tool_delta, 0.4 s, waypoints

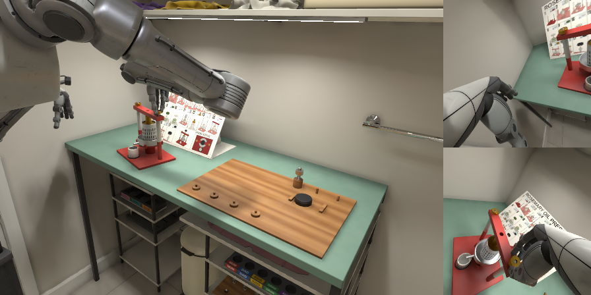R -234 301 1076, -1 100 -1, 14 1 99, 21, tips 16 32 134, 27 69 135, 7 69 136, -11 46 60. L -570 338 1030, 0 100 0, 17 0 -99, 104, tips 9 10 133, 25 -112 135, 6 -113 135, -11 -113 131. Base. Camera 1370, 1 38 92, 100 -3 0

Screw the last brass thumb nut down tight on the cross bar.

R499499496500500403504t500498501i500502500m500503500r500499501 L501501500 B500500501
